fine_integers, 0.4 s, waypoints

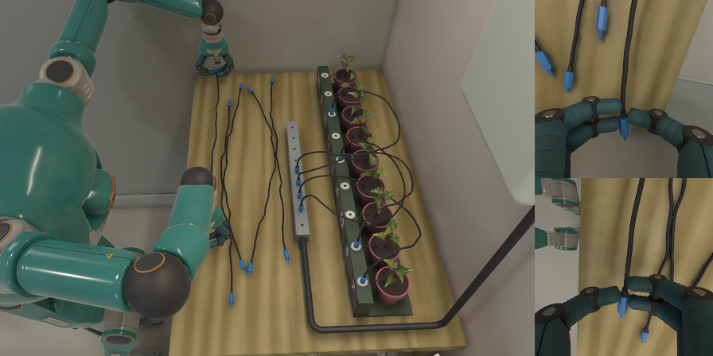R 390 -84 55, -4 -1 -100, 98 18 -4, 6, tips 0 -12 129, 12 11 130, -12 11 131. L 415 557 52, -4 3 -100, -99 -10 3, 6, tips 0 12 129, 12 -10 130, -12 -11 131. Base. Camera 504 -645 1009, 4 62 -78, 100 -7 -1
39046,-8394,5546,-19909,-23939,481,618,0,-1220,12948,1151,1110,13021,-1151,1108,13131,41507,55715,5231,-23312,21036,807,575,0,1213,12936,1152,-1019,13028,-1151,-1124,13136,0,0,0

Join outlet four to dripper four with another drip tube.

46051,-8331,13324,-19823,-18988,-1733,0,0,-873,12817,1151,947,12918,-1152,726,12931,46386,55132,10903,-25417,18755,260,0,0,898,12804,1152,-792,12939,-1151,-643,12874,15,-11,0
